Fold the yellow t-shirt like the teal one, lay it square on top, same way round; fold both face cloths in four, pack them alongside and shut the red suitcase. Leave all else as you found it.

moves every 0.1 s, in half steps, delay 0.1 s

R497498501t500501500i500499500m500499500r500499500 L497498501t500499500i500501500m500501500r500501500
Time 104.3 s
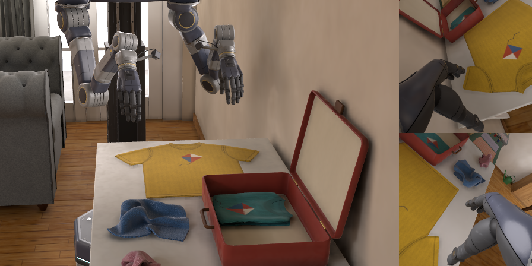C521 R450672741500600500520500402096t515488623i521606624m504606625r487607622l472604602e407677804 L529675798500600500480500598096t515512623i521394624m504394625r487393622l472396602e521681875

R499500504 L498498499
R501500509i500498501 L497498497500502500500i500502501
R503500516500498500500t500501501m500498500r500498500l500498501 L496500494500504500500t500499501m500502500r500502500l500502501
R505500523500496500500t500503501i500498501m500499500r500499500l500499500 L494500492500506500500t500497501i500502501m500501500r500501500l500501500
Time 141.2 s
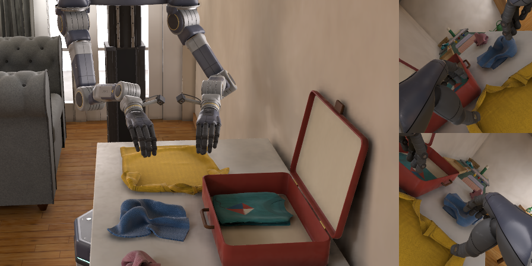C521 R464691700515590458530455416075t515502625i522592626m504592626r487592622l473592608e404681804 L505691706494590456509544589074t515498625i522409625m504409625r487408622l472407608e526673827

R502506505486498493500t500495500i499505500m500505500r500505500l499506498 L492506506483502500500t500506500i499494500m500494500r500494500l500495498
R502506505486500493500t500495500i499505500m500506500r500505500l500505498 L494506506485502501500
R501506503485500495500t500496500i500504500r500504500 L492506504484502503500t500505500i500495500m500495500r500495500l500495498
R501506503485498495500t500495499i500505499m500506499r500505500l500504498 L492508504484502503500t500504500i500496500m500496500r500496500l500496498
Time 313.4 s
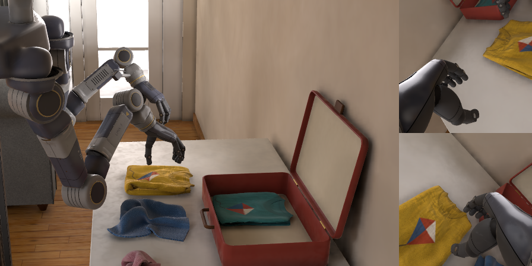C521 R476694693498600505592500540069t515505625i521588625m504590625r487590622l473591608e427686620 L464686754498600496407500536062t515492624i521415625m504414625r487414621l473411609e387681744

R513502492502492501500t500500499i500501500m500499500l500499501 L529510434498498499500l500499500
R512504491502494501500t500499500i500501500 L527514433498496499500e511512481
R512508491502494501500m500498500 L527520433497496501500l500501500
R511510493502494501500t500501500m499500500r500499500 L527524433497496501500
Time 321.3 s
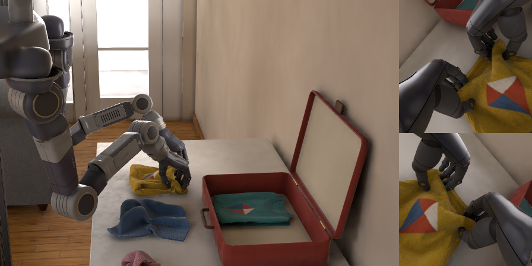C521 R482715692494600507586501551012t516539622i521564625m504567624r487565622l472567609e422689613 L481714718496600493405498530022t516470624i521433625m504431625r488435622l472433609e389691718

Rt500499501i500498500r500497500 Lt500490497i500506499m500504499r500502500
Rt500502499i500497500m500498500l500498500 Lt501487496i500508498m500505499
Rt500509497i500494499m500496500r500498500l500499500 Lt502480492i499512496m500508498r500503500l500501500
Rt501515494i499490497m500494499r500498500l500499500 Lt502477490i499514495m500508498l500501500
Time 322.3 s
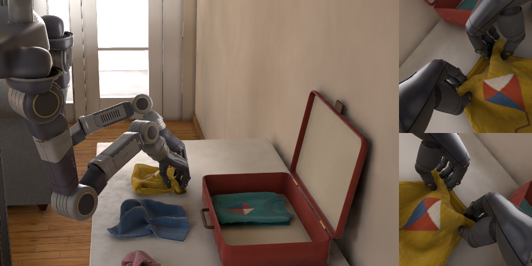C521 R482714692494600507586501552006t516542622i520562625m504562624r487560622l473561609e422689613 L481714718496600492405498530005t517457621i521437625m504437624r487439622l472439609e389691718

Ri500480492m501490496r500497500l500498500 Lt503475487m501509497l501501500
Rt504528485 Lr500503500
Ri500479492r500497499 Li498519493m500509497l500501500
Lm500510497l500501500
Rm500490496 Lt502474487
Lt503474486i499520492l500501500
Rl500499500 Lt503473486r500503499l500501500
Rm501490496r501497500 Li500521492m500510496l500501500
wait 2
Lm501511496l500501500
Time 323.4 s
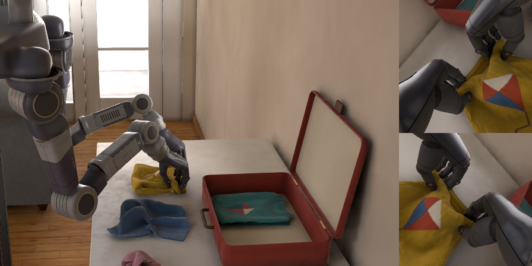C521 R482714692494600507586501552005t516542622i520562625m504562625r488558623l472558609e422689613 L481714718496600492405498530004t517458622i520438625m504439625r487441622l472442609e389691718

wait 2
Lt503472485r501503499
hold
R499498497 L498498499
R497492497 L496494499i500521492
R497486497m500490496 L496486501
R494480498501502498500 L494480500499500497500i499522492
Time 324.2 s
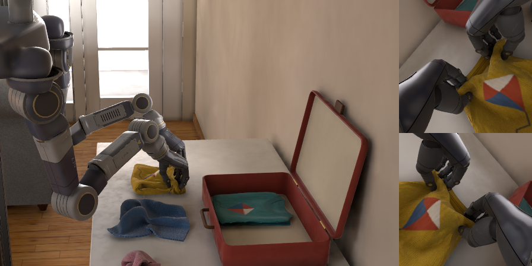C521 R482713692494600507586501552005t516542622i520562625m504561625r488558623l472558609e422689613 L481713718496600493405498530004t518458622i522438625m504439625r488442622l472442609e389691719

R492474497 L492476497r500503499l500501500
R492472497501500498500 L492472497t502471484m500511495
R494470498 L492470499
R492472499 L492472499i499522491
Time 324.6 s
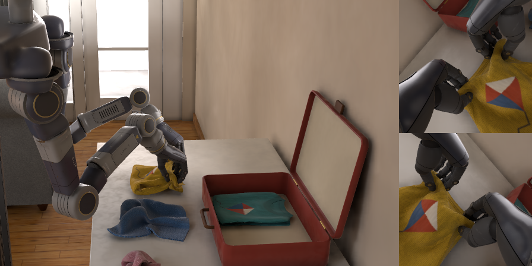C521 R481707691496600508586500551005t516542622i520562625m504561625r488558623l472558609e422689614 L479707718497600492405499530004t517458622i521438626m503439625r487444622l472443609e389691721

R492472499i500479492 L492474497
R491472497 L491472497m501511496
R491472497t504529484m501490496 L490472499t502470484l500501500
R491474497r500498499 L488472498r500502500
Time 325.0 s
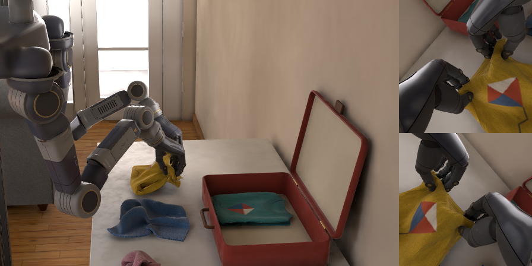C521 R479701691496600508586500551005t516542622i519562625m504561625r488557623l472558609e424688615 L478701718497600492405499530004t518458622i523439626m503440625r487444622l472444609e390690724

R491476497 L491476497m501511495r500503500
R491480497 L492480497i496522491m501512495
R492484497 L492484497t502469483
R494488498 L494488498
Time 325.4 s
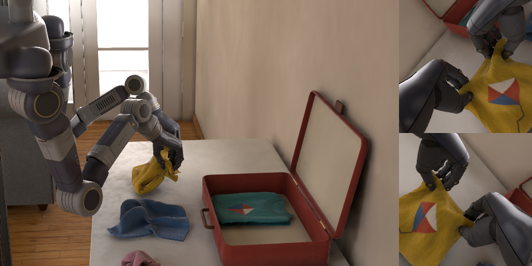C521 R477697691496600508586500551005t516541622i519562625m504561625r487557622l472558609e425688616 L476697717497600492405499530003t517458622i518438626m503441625r487445622l472444609e391689726

hold
L498498499i503523491
hold
Ll500501500
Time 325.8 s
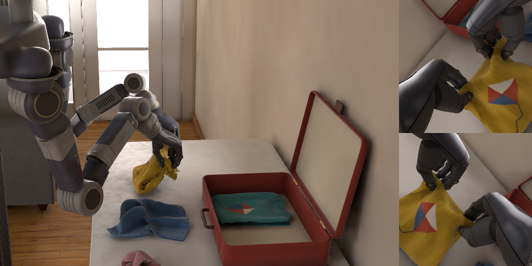C521 R477696691496600508586500551005t516541622i519562625m504561625r487557622l472558609e425688616 L476696718497600492405499530003t520458623i524439626m503441626r487446622l472444609e391689726

Rm500490496
hold
Rl500499500
Ri501478492
hold
Rt504530484r500498499
Rm501489496r500497499
Ri499478491
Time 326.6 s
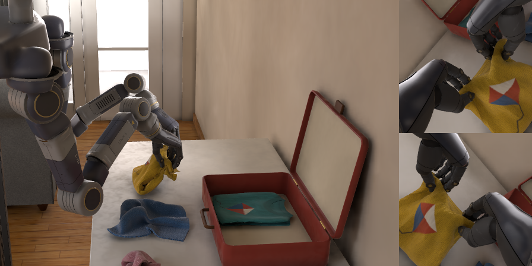C521 R477696691496600508586500551005t517541623i520561626m505560625r487556622l472556609e425688616 L476697718497600492405499530003t520458623i525439626m503441626r487446622l472445609e391689726

Rl500499500
Rt503531483m500489495
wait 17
R494492498 L494492498499500497500
R492484497503500499500 L491484497e495500502
R489476496503500497500 L487476495499500496500e497498508
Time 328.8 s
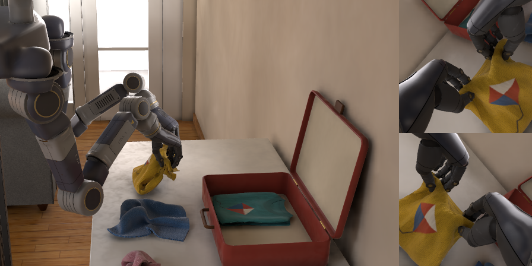C521 R477695691496600508586499551005t517541623i520561626m504560625r487556622l472556609e425688616 L475695717498600491405501530003t520458623i525439626m503441626r487446622l472445609e390689726

R485470495501500496500 L485470495
R483462494501500496500 L482464496499500496500
R485460495502500494500 L483460494498500495500
R487458494504500495500 L483458494498500495500
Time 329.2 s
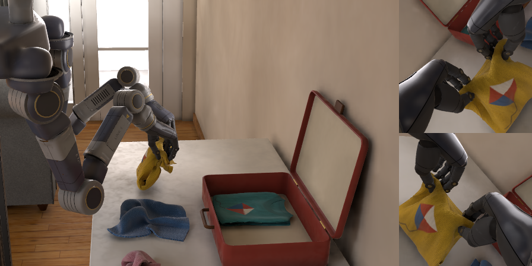C521 R474688690499600510586496551005t517541622i520561626m504560625r487556622l472556609e426688617 L472688717501600490405504530003t520458623i525439626m503441626r487446622l472445609e390689728

R489458494504500495500 L487458494498500495500
R492460493504500495500 L491460495498500495500
R496462494502500494500 L495460496500500494500r500502499
R500460494502500494500 L498460493500500494500
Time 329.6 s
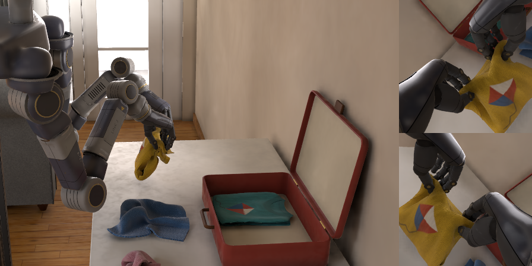C521 R472679690503599512586491551005t517541622i520561626m504560625r487556622l472556609e428686619 L470679716506599489405509530003t520458623i525439626m503441626r487446622l472445609e392687733

R501460490503500497500 L501460490498500495500
R505462487503500497500 L505462487498500495500
R508462484504500495500 L507462486498500493500
R511462481504500495500 L510462482498500493500
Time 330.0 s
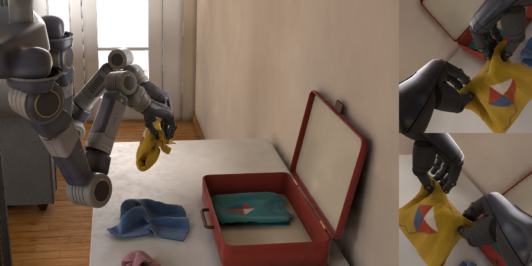C521 R473671688506599514585487551005t517541622i520561626m504560625r487556622l472556609e430685621 L471671714509599488405512529003t520458623i525439626m503441626r487446622l472445609e395685739

R514462479502500494500 L512462479498502495500
R515464476502500494500 L514464477498500495500e531476534
R517466474504500495500 L517466476498500493500
R519468477504502495500 L517468476498500493500
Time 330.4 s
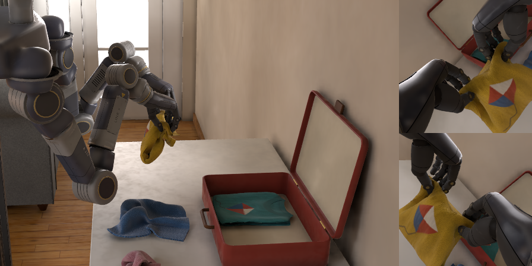C521 R478663683511598517584482551005t517541622i520562626m504560625r487556622l472556609e434683623 L475663709514598487406517529003t520458623i526439626m503441626r487446622l472445609e404679747

R518472479 L517472481t500469483
R514478484501500496500 L513478486499500497500
R510486489 L508486488499500497500
R505492493 L503492492499500497500
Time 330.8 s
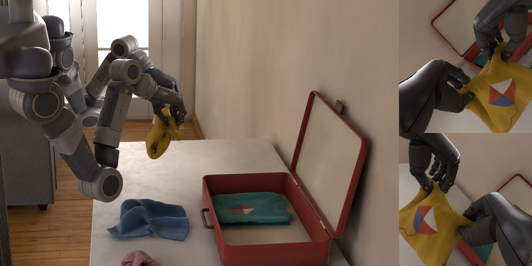C521 R481658680513598518584480550005t517541622i520562626m504560625r487556622l472556609e437681623 L479658706516598485406520529003t520458623i526439626m503440626r487446622l472445609e410675750

hold
hold
hold
hold
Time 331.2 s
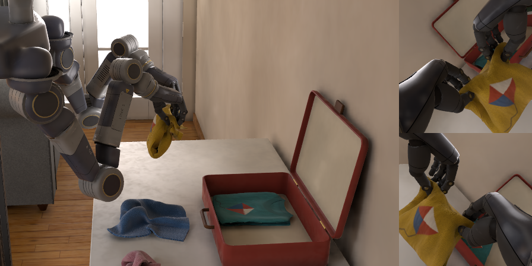C521 R481658679513598518584480550005t517541622i520562626m504560625r487556622l472556609e438681624 L479658706517597485407521529003t520458623i526439626m503440626r487446622l472445609e410675750

hold
hold
hold
hold
hold
hold
hold
L499498497
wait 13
R505498493 L505498493
R513498488 L515500488
R526500481 L526500481502500501500
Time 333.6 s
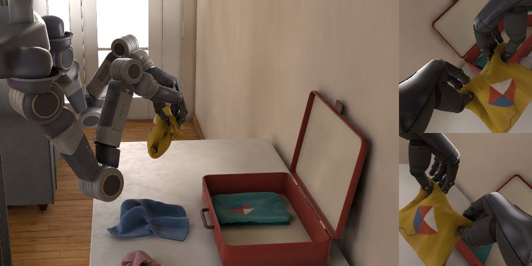C521 R482658679513598518584480550005t517541622i520562626m504560625r487556622l472556609e438681623 L480658705517597485407521529003t520458623i526439626m503440626r487446622l472445609e411675750

R533500478 L531498477
R539500473499500502500 L537498473
R542500470 L542500470499500502500
R545500469 L543500468501500503500
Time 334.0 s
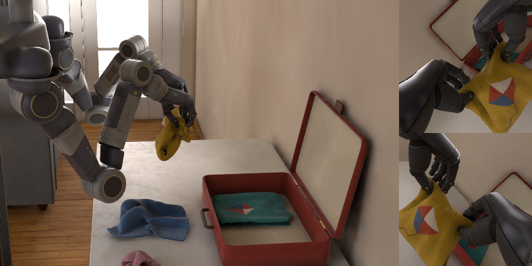C521 R489658675512598518584480550005t517541622i520562626m504560625r487556622l472556609e440680622 L487658701516598486406520529003t520458623i526439626m503440626r487446622l472445609e417672751

R545500469499500502500 L543500468
R543502468 L542502470
R540502470 L540502470500500500500e535480495
R540502471499502502500 L538502471501500503500
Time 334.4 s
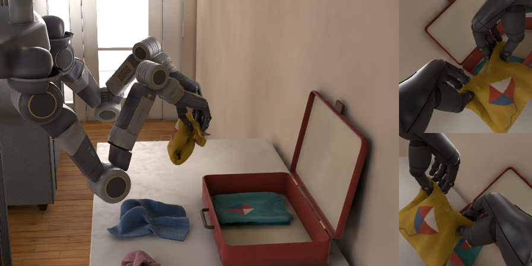C521 R500659667511598517584482551005t517541622i520562626m504560625r487556622l472556609e444679619 L498659694514598487406518529003t520458623i526439626m503440626r487446622l472445609e429667749

R540502471 L540502471
R540504471 L540504471
R538504471497500501500 L538504471500500500500
R538504471 L536504470499500502500
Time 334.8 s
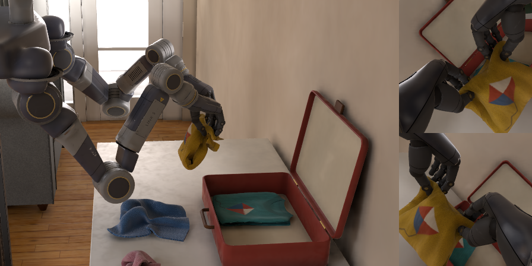C521 R510660661509598516585484550005t517541622i520562626m504560625r487556622l472556609e447677617 L507660688513598487406516530003t520458623i526439626m503440626r487446622l472445609e436663746

R538504471t503531483 L535504472
R535506472499500502500 L535504474502500501500
R535506474 L535506472
R536508470499502502500 L536508470501500503500
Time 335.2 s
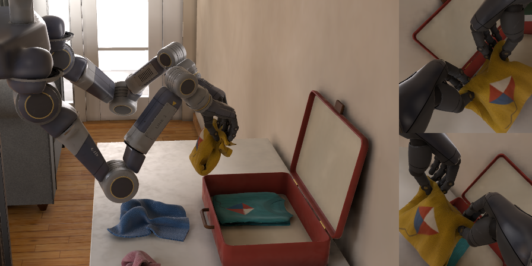C521 R518661655508599515585486551005t517541622i520562626m504560625r487556622l472556609e451675615 L515661682511599488406514530003t520458623i526439626m503441626r487447622l472445609e443660742

R536512470499502504500 L536512470501500504500
R538518469497500503500 L538516469501500504500
R539522467497500503500 L539522467501500503500m501512495
R537528466497500503500 L536528468501500503500
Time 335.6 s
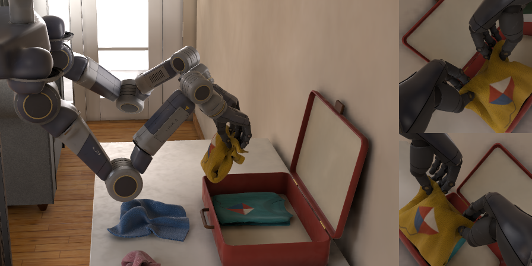C521 R527665649505599513585489551005t517541622i520562626m504560625r487556622l472556609e454673612 L524665675507599489405510530003t520458623i526439626m503441626r487447622l472445609e449657736

R534532469499500504500 L534532469501500504500e521486476
R528536474499500504500 L528534474501500504500t500468483
R524536481497500503500 L524536481501498503500
R515538488497502503500 L515540488503500503500
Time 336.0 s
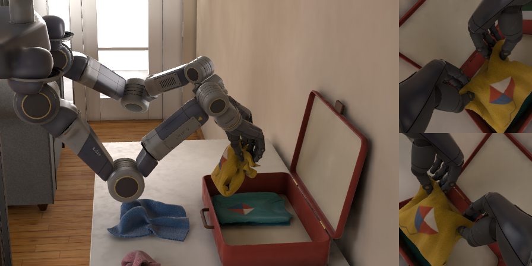C521 R534672642501599512586493551005t517541622i520562626m504560625r487556622l472556609e454673610 L531672668504599489405507530003t520458623i526439626m504441626r487447622l472445609e453655731

R508540496496502505500 L508542496502500505500t500468482i494523490m501512494l500501500
R502546501496500505500 L503544499502500507500
R502550501496500505500 L500548500
R504550499496500505500 L504548499501500504500i501524490r500501500
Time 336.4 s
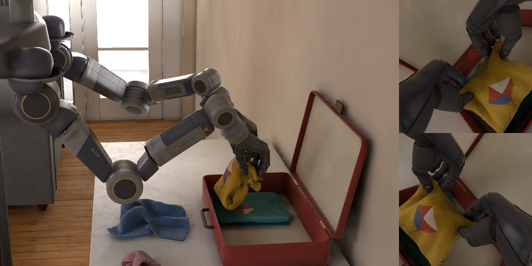C521 R536681641498600510586497551005t517541622i520562626m504560625r487556622l472556609e453674610 L533681667500600491405502530002t519458623i519439626m504441626r487447621l472446609e453656729

R510546501 L510546501
R520542503 L520542503
R527540503 L528540505
R528540504 L528540504
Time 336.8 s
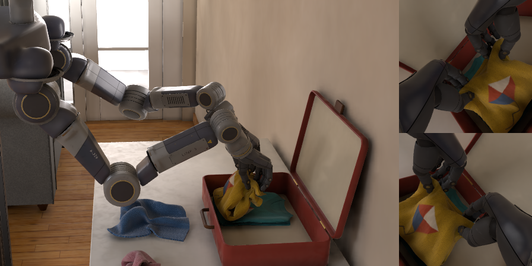C521 R540693642496600508586500551005t517541623i520561626m504560625r487556622l472556609e453675609 L537693668497600492405500530002t520458623i522439626m505442625r487447622l472446609e452659726

R525540502 L524540504
R518538502 L518538502
R512534502 L512534502e506498489
R506526500 L506526502e506496496
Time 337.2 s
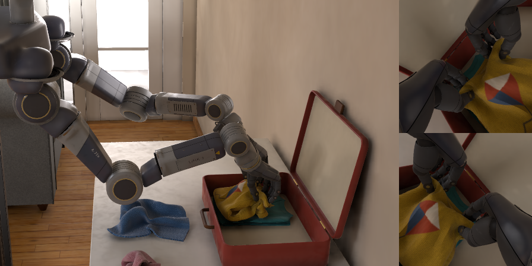C521 R545702642496600508586500551005t517541623i520561626m504560625r487556622l472556609e454674609 L542702668497600491405500530002t520458623i522439626m505442625r487447622l472446609e453659723

R504518501 L504518501e505498493
hold
hold
R498500499
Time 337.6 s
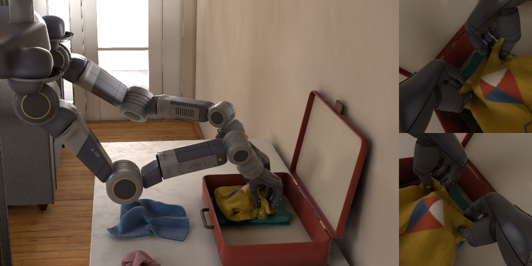C521 R546705643496600508586499551005t517541623i520561626m504560625r487556622l472556609e454674610 L543705668497600492405500530002t520458623i522439626m505442625r487447622l472446609e453659722

hold
hold
hold
R496506501 L496508501
R496514501 L495516502
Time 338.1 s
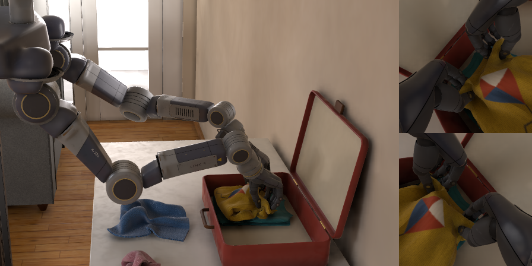C521 R546705643496600508586499551005t517541623i520561626m504560625r487556622l472556609e453674610 L543705669498600491405500530002t520458623i522439626m505442625r487447622l472446609e453659722

R495516502 L495518502
R493516502 L493518502
L493516502
hold
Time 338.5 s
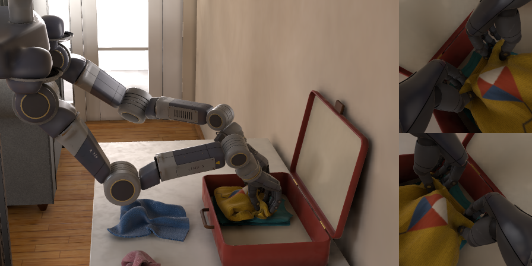C521 R546707643497600508586499551005t517541622i520562626m504560625r487556622l472556609e452675609 L543707669498600491405501530002t521458623i522439626m505442625r487447622l472446609e452660722

Ri500477491
hold
hold
Rt502532483r500497500
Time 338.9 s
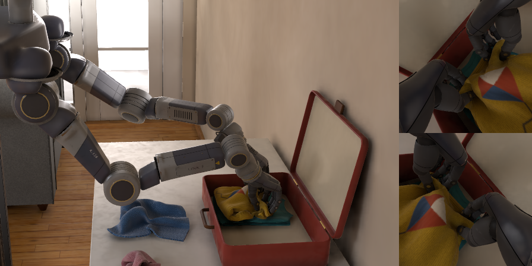C521 R546708643497600508586499551005t519541623i526561626m505560625r487556622l472556609e452675609 L543707669498600491405501530002t521458623i522439626m505442625r487447622l472446609e452660722

hold
hold
Rl500499500
hold
Rm500488495
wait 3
R496506501t500526488i494482493m500490496 L496510501t499472485i497522491m500510495
R496504501t500523490i495484494m500491497 L496508501t497486494i498514495m500506497r500497500l500497500
R497502501t499517493i496486495m500493497r501499499l500502500 L496506501t495502500i499506498m500501499r500495500l500494500
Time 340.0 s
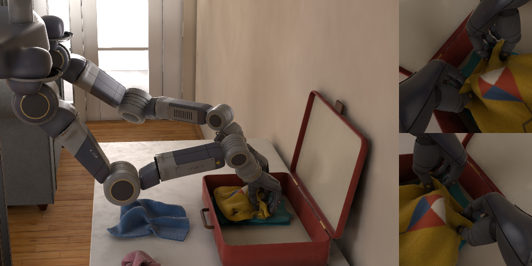C521 R546707643496600508586499551005t517541623i522561626m504560626r487555623l472555609e452675610 L543707669498600491405501530002t520458623i520439626m504442625r487447622l472446609e452660722

Rt498503499i499493498m501497499r501503499l500505500 L497504503t495509501i501501499m500498500r500492500l500492500
R498504499499500502500t498494501i499498499m500500499r500506499l500507500 L497504503501498503500t494510501r500493500
Rt497492501i499500499m500502499r500507499l500507500 Lt494510501i501499499m500496500r500494500l501494500
Rt497491501i499501499m500503499r500506500l500506500 Lt495509501i501499500
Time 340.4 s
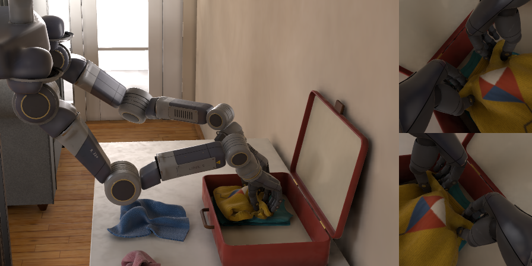C521 R546707643496600508586500551010t516535624i522561626m504561625r487560621l472561609e453674610 L543707669497600492404500529013t516467624i521439625m504439625r487438622l472438609e452660722

R498502499500502500500t498492501i499502500m500503500l500504500 L497504501t496509501i501497500m499495501r500497500l500496500
Rt498492500i499504500m500504500r500503500l500504500 L498504499500498500500t497508501i500497500m499495501
R500500500500502500500t499492500i499505500m500505500r500504500l500504500 Lt498508500i500495500m499494500r500496500l500496500
Rt499493499i500505499m500503500 L497504501t499507500i499496500m500495500
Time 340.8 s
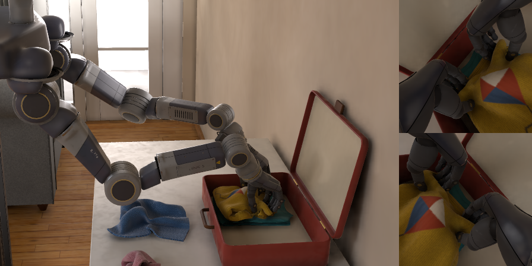C521 R546708643496600508587500550023t514527624i520565625m504565625r488565621l472567609e453675610 L543707669498600491404500528024t513473624i522435625m503434625r487435622l472433609e452660722

R500500500t500493500i500506500m500503501r500504500l500504500 L499502502t500508500i499495500m500494500r500496500l500496500
R502500501498502499500i500505500m500502500 L500502500500498500500i500498500m501498500
R502498501t500495500i500506500m500504500r500504500l500504500 L500502500t500507500i500498500m500499500r500496500l500496500
R502498501t500497500i500505500 L500502500
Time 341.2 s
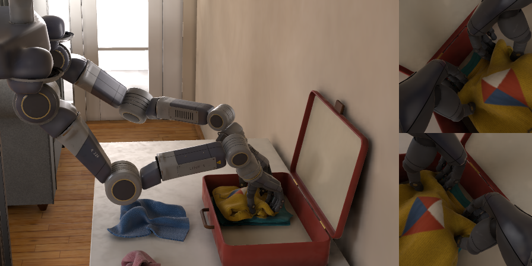C521 R546708643496600508587500549033t514521624i520570625m504568625r488569621l472571609e453674610 L544707669498600492404500528033t513478624i521431625m504429625r487431622l472430609e453660722

R502498501t501496499i500506500m500504500r500504500l500504500 L500500500500498500500t501506500i500497500m500498500r500496500l500496500
R502498501500502500500t501498500i500503501m500502500 L502500501
R502500501t501500500m500503500r500504500l500504500 L502500501t501506500i500496500m500496500r500496500l500496500
R502500501500502500500i501499500 L502500501t501504500
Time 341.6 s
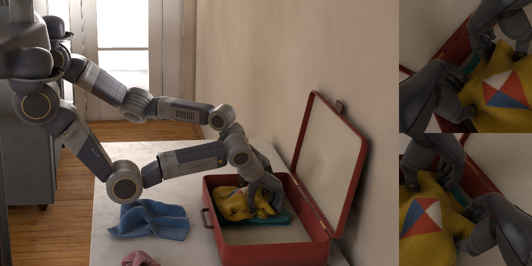C521 R547708643496600508588500548042t515517624i520576625m504572625r487573622l472575609e454674610 L545707669497600492404500527041t515483624i521428625m504427625r487427622l472425609e453659721

R502498501t500500501i501501500m500504500r500504500l500504500 L503500499500498500500t501505500i500496500m500496500r500496500l500496500
R504498501 L503500499
R504500499t500497500i500503500m500504500r500504500l500504500 L504500501t500505501i500496500m500496500r500497500l500496500
R504500499500502500500r500502500 L504500501501498498500t500503501
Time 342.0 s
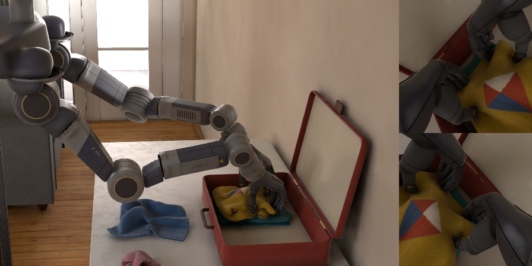C521 R548708643496600508588500548045t515517625i521577625m504577625r487577622l472579609e454673610 L546708669497600492403499526049t515487624i521423625m504423625r487423622l472421609e454658720

R504498499t500496500i500503500m500503500r500503500l500503500 L504500499t500504501i500496500m500496500r500496500l500496500
R506498502501502498500t500497500i500503500m500503500l500502500 L504500501
R506498502t500496500i500504500m500504500r500504500l500504500 L504500501t500504500i500496500m500496500r500496500l500497500
R504500501 L506502502500498500500
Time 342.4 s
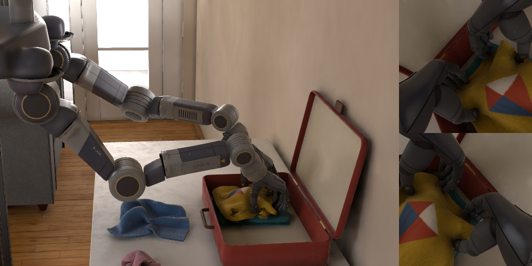C521 R550708644496600508589500546053t515513624i521580625m504581625r487581622l472583609e455672611 L547707669498600492403500525056t516491625i521419625m504419625r487419622l472417609e455658719

R504500499500502500500t500497500i500504500m500503500r500504500l501504500 L506502502t499503499i500496500m500496500r500496500l501497500
R506500500m500503500r500503500 L504500499
R506498500t500497500i500503500m500504500r500504500l500503500 L506500500t498502499i500496500m500496500r501496500l500496500
R506498502500502500500t500496500i500503500l500501500 L508500503501498498500t498501500
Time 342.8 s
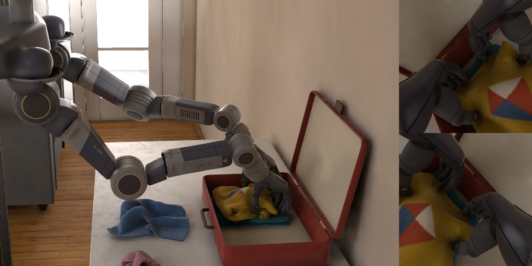C521 R551708644496600508589500546060t515509624i521584625m504584625r487585622l473587609e456671611 L549708669497600492403499524065t516495624i521415625m504415625r487415622l473413609e456656718

R506500502l500501500 L506500502t498500500r500498500
R504500501l500501500 Lt498498500
L500500500498500499500
R498498499 Lt498496501
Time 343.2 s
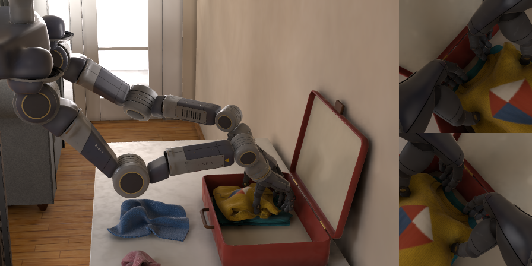C521 R553708644496600508589500545065t515506624i521586625m504586625r487587622l472589609e457670611 L550708670498600492403500523068t515496624i521414625m504413625r487413622l472411609e456656717

Rt500501500
Lt499495501
hold
Lt499495500
R497500501t499501500 Lt499495500
Rt499502500 Lt499495500
hold
Lt499496500
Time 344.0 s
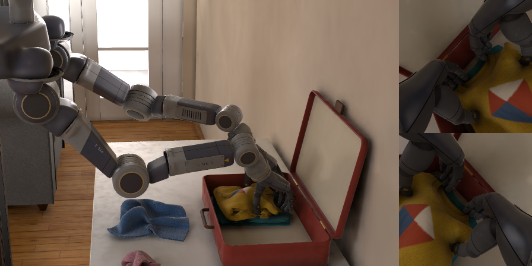C521 R553708644496600508589500545064t515507624i521586625m504586625r487587622l472589609e457670611 L550708670497600491403500523064t515493625i521414625m504413625r487413622l472411609e456656717

Rt500501500 Lt499496500
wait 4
Rt501501500
hold
R497494501 L497496501t499497500
R498486499 L497488501t500498500
R498476499500502500500t500499500 L497478501501498498500
R496468499 L496468501500496500500
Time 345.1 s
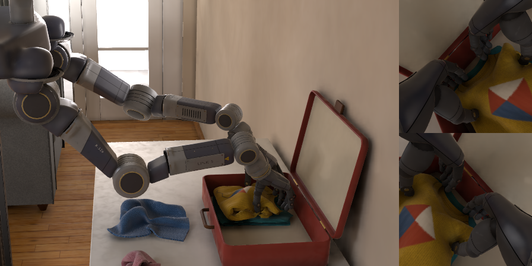C521 R553706644496600508590500544063t515508624i521586625m504586625r487587622l472589609e458670611 L550705670498600492403500522062t515491625i521414625m504413625r487413622l472411609e456656718

R494460500500504500500 L494462500500496500500t500501500
R494454498t500501500i500499500m500499500r500499500l500499500 L493456502t501500500i500501500m500501500r500501500
R493454495500506500500t500504500i500498500r500494500l500493500 L490452503500494500500t500498500i500502500r500506500l500506500
R490454492498510499500t500509500i499495500m500498500r500496500l500496500 L488452504502490501500t501493500i500504500m500502500
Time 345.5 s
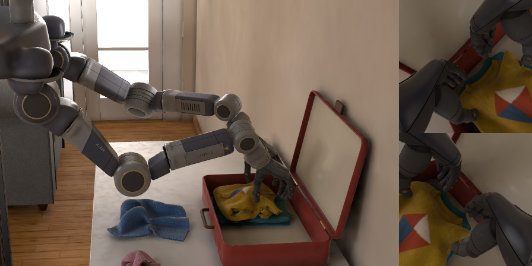C521 R552696643496600508591500541062t515508624i521586625m504586625r487585622l472587609e458669611 L549696670498600492402500519061t515491625i521414625m504414625r487415622l472413609e457654720

R487456489498510499500t500503500i500498500l500498500 L485456505503490499500t500499500i500502500m500501500r500503500l500503500e506486513
R486456487496512499500t500511499i500493500m500496500r500498500l500499500 L484458509503488499500t500490499i500506500m500504500r500502500l500501500
R486460485496512499500t499500500i500497500m500496500 L482460511504488499500t499500500i500503500m500504500
R486466485498510499500t500505500i500497500m500498500r500498500l500498500 L482464511504490501500t500494499i500504500m500502500r500502500l500502500
